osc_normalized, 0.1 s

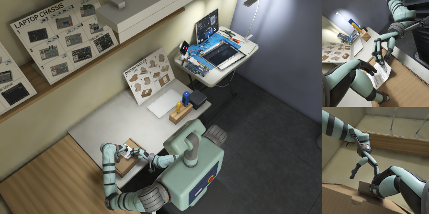R 424 80 93, 70 60 -40, 56 -11 82, 0, tips 13 38 103, 18 44 105, 4 46 105. L 462 125 106, -1 11 -99, -13 99 11, 58, tips 13 -4 104, 17 -75 105, 4 -75 105. Base. Camera -202 456 1597, 41 -42 -81, -71 -71 1

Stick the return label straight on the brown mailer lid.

[-0.001, -0.004, 0.003, 0.000, 0.000, 0.000, 1.00, 0.000, 0.000, 0.000, 0.000, 0.000, 0.000, 0.000, 0.000, 0.000, -0.004, -0.006, -0.031, 0.000, 0.000, 0.000, -0.46, 0.000, 0.000, 0.000, 0.000, 0.000, 0.000, 0.000, 0.000, 0.000, 0.000, 0.000, 0.000]
